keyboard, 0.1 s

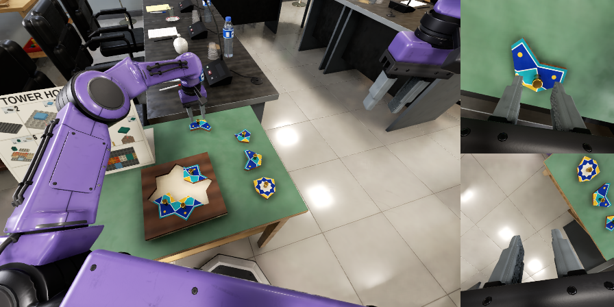R 318 243 307, 0 100 0, -98 0 17, 40. L -138 519 572, 0 100 0, -93 0 -37, 40. Base. Camera 574, 0 81 59, 100 0 0

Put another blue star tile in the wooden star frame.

L> f5
